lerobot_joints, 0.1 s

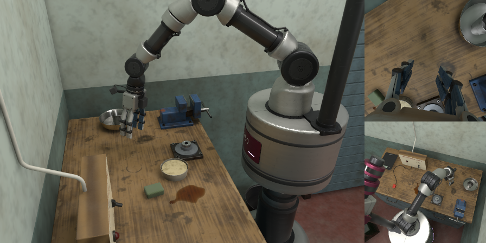R joints 19 50 90 4 32 16, 570 -182 104, 14 -2 -99, -62 -78 -8, 68. Torso joints 121. Camera 619 898 754, -19 -84 -50, -97 22 0
{"j1.pos": 19.5, "j2.pos": 50.0, "j3.pos": 89.8, "j4.pos": 3.5, "j5.pos": 32.1, "j6.pos": 16.3, "grip.pos": 57, "t1.pos": 121.4}

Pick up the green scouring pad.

{"j1.pos": 14.1, "j2.pos": 48.0, "j3.pos": 95.8, "j4.pos": 3.3, "j5.pos": 28.2, "j6.pos": 11.7, "grip.pos": 57, "t1.pos": 121.4}
